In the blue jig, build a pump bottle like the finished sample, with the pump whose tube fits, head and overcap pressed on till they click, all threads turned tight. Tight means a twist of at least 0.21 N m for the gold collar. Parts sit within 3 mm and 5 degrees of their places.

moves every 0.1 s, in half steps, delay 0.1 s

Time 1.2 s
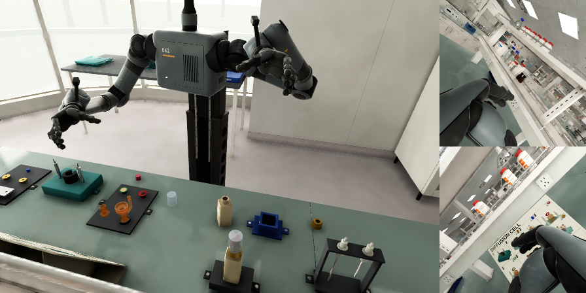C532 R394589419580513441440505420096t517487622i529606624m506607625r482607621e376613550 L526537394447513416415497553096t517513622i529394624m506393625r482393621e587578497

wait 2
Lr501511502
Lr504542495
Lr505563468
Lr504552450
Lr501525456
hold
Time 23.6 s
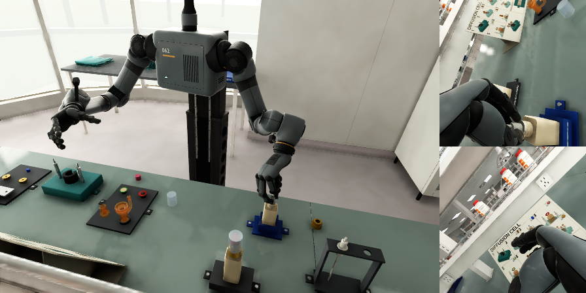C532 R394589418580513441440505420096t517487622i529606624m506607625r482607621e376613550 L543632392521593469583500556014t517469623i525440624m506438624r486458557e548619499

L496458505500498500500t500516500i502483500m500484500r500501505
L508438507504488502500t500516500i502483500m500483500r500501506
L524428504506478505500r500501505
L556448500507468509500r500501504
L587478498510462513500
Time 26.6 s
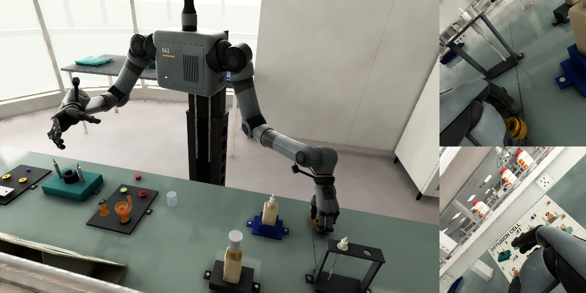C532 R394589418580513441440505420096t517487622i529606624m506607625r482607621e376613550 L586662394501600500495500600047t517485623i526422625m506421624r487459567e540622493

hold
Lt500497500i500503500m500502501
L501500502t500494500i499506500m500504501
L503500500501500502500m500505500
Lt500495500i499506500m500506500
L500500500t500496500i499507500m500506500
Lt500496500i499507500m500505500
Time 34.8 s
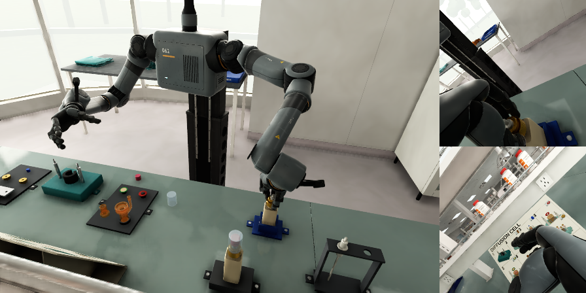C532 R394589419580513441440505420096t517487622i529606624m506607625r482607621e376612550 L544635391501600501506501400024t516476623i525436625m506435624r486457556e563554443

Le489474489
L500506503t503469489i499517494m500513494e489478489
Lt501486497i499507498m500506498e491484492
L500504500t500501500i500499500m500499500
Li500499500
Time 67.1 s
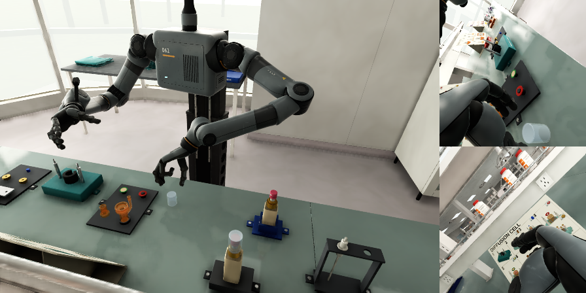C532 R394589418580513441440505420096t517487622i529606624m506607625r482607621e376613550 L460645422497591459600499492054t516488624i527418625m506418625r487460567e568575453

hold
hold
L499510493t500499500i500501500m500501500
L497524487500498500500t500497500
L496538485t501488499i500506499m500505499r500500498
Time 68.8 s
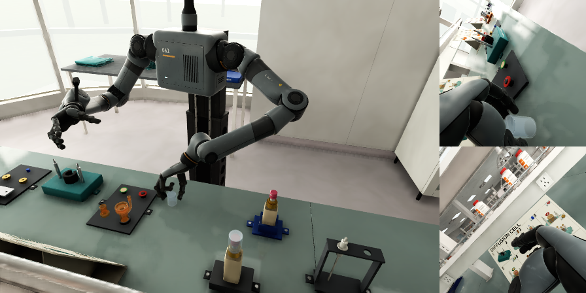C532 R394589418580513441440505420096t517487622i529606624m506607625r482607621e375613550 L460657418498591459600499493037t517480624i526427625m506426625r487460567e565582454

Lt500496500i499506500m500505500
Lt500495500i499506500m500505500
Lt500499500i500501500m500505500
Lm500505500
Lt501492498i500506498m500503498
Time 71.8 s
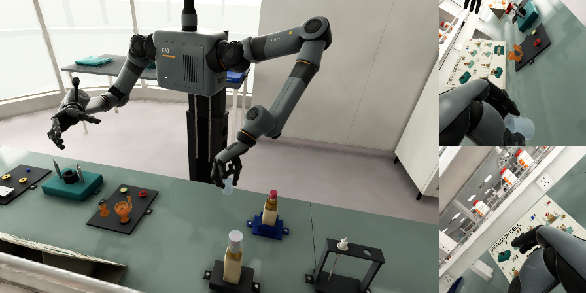C532 R394589418580513441440505420096t517487622i529606623m506607625r482607621e376613550 L510626402509593465598499522024t516474623i525433625m506434624r486458556e579526472

L524490492500496500500
L539484485500492500500
L567472478502488499500
L583462473503486500500
L590462473503486500500
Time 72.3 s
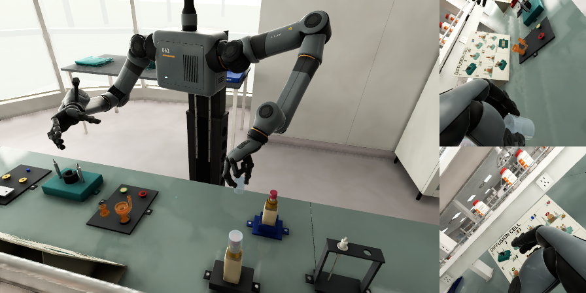C532 R394589418580513441440505420096t517487622i529606623m506607625r482607621e376613550 L523621398511593466596499529024t516474623i525433625m506434624r486458556e579521478

L588464472501486502500
L580468473503486500500
L560482479502490499500
L534504489502494499500t507465486i498521493r500499500
L512512496
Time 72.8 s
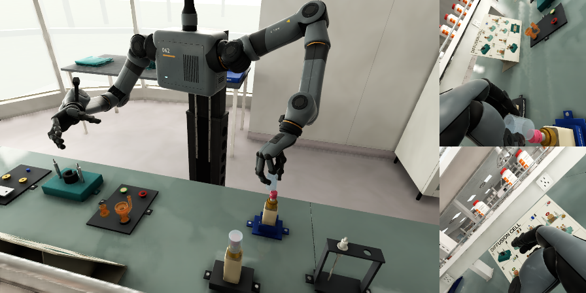C532 R394589418580513441440505420096t517487622i529606623m506607625r482607621e376613550 L543614392514594469592499540024t516474623i525433625m506434624r486458556e578517482

hold
hold
hold
L500508497505500504500
L501518492511500507500
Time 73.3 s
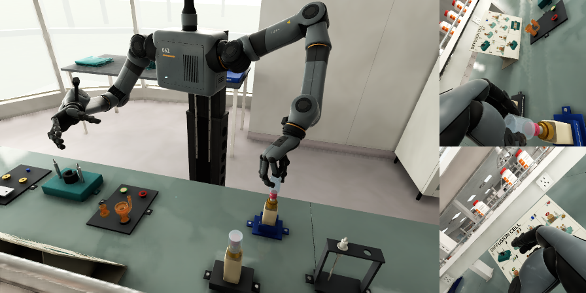C532 R394589419580513441440505420096t517487622i529606623m506607625r482607621e376613550 L543615392514594470592499540024t518474623i525433625m506434624r486457556e578518481

L501536492
L500546497
L500538500
L500524503
L500518503
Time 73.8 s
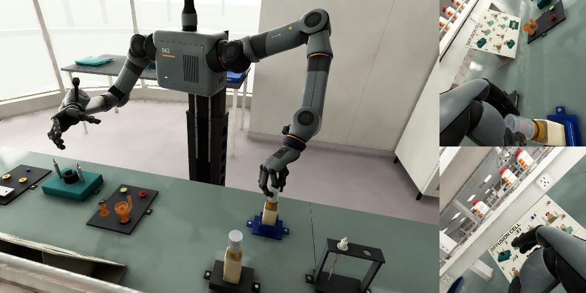C532 R394589418580513441440505420096t517487622i529606623m506607625r482607621e376613550 L544625390511596474592500540024t518474623i525433625m506434624r486457556e579523476

L498518501
L500520500
L500524500t504465486m500515495
L500524500
L500522500503500500500t504464486i498520493m500515494
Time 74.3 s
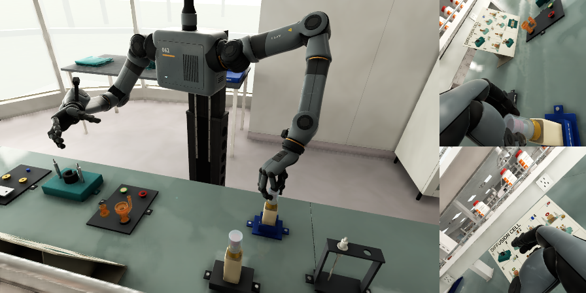C532 R394589419580512441440505420096t517487622i529606623m506607625r482607621e376613550 L543627391512596473591500540024t517474623i525434625m506435624r486457556e580525475

L502514499
L502504499
L502498499
L502492499
L501492502
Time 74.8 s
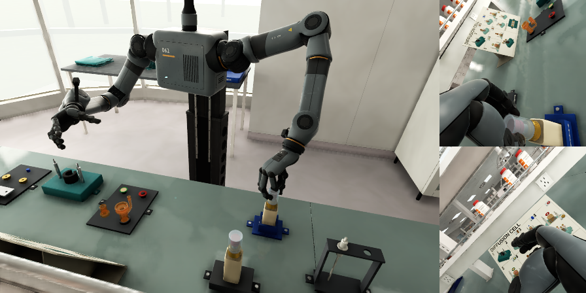C532 R394589418580513441440505420096t517487622i529606623m506607625r482607621e376613550 L544626390511596474591500540024t516474623i525434625m506434624r486457556e579524476

hold
L498496501
hold
hold
L500504500t503472491i499515495m500512495
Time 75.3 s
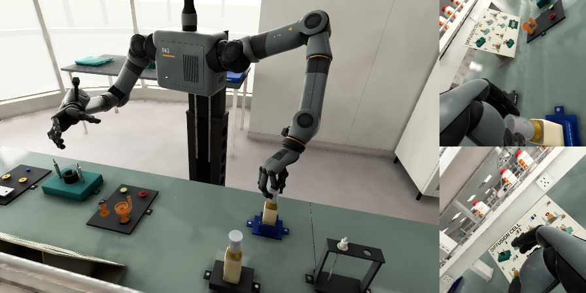C532 R394589418580513441440505420096t517487622i529606623m506607625r482607621e376613550 L543625391511596474592500540024t516474623i525434625m506434624r486457556e579523476

L500508500t501490498i500505499m500504499
Lt500501500i500499500m500499500
Lt500501500i500499500m500499500
Lt500501500i500498500m500498500
L501498502t500501500i500498500m500498500
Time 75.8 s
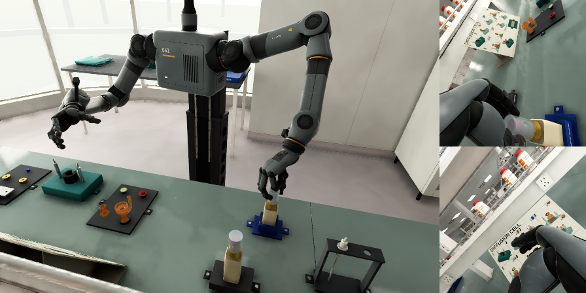C532 R394589419580513441440505420096t517487622i529606623m506607625r482607621e376613550 L543626390511596474592500540029t516477624i525432625m506432624r486457556e579524475

L500486503t500505500i501495500m500494500r500501502
L498470507t501510500i501490500m500488500r500501505
L494456522t501513500i501486500m500485500r500501505
L494448541t500515500i502484500m500483500r500501505
L490448559m500489500r500501505
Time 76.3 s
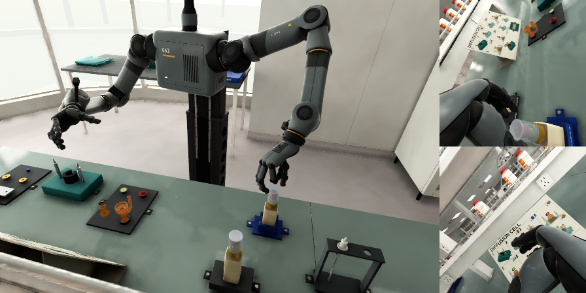C532 R394589418580513441440505420096t517487622i529606623m506607625r482607621e376613550 L543617395512596474592500540058t517490624i527416625m506416625r487458562e578517482

L488454570r500501504e488458570
L490460571r500501503
L489464564501500502500r500501502
L492472549501500502500
L495482532
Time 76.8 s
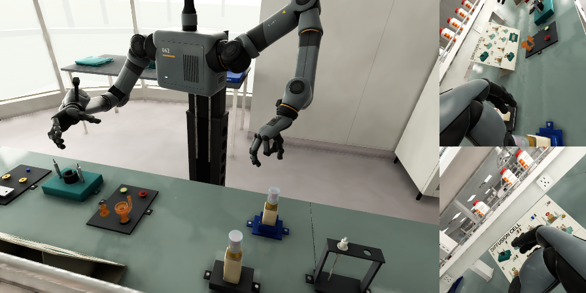C532 R394589419580512441440505420096t517487622i529606623m506607625r482607621e376613550 L540607412511596474591500541070t516497624i527411625m506410625r487460566e574507500

L498492517
hold
hold
hold
hold
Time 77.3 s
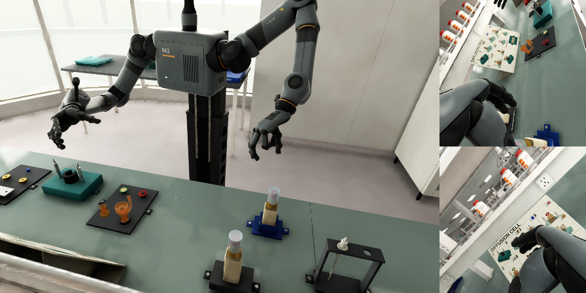C532 R394589418580513441440505420096t517487622i529606623m506607625r482607621e376613550 L540606414511596474591500540070t516497624i527411625m506410625r487460567e573506502

hold
hold
hold
hold
hold
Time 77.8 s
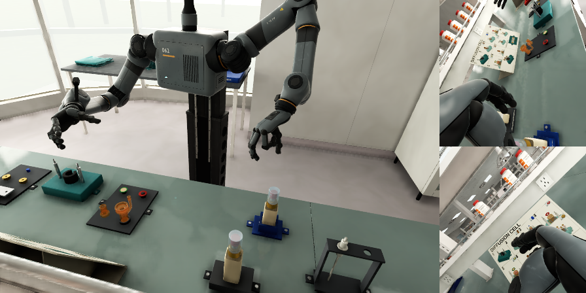C532 R394589418580513441440505420096t517487622i529606623m506607625r482607621e376613550 L540606414511596474591500540070t516497624i527411625m506410625r487460567e573506502

hold
hold
hold
hold
hold
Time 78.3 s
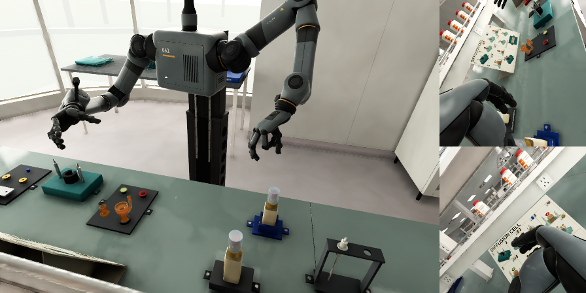C532 R394589418580513441440505420096t517487622i529606623m506607625r482607621e376613550 L540606414511596474591500540070t516497624i527411625m506410625r487460567e573506502

done
